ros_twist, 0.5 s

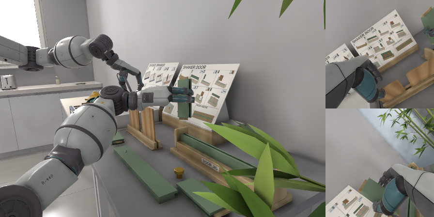R 775 -69 220, 97 16 -17, 19 -97 14, 49, tips 22 23 153, 30 92 154, 6 93 155. L 692 244 203, 2 0 -100, -100 0 -2, 24, tips 22 -35 153, 30 -80 155, 6 -80 154. Base. Camera 347 -731 342, 45 87 -21, 88 -47 -4

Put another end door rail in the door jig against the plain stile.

right_twist: {linear: {x: -0.010, y: -0.042, z: -0.076}, angular: {x: 0.26, y: -0.25, z: -0.25}}
right_gripper: {position: 0.035}
right_thumb: {thumb_x: 0.000, thumb_y: 0.000, thumb_z: 0.000}
right_index: {index_x: 0.000, index_y: 0.000, index_z: 0.000}
right_middle: {middle_x: 0.000, middle_y: 0.000, middle_z: 0.000}
left_twist: {linear: {x: 0.000, y: 0.000, z: 0.000}, angular: {x: 0.00, y: 0.00, z: 0.00}}
left_gripper: {position: 0.025}
left_thumb: {thumb_x: 0.000, thumb_y: 0.000, thumb_z: 0.000}
left_index: {index_x: 0.000, index_y: 0.000, index_z: 0.000}
left_middle: {middle_x: 0.000, middle_y: 0.000, middle_z: 0.000}
cmd_vel: {linear: {x: 0.000, y: 0.000}, angular: {z: 0.000}}
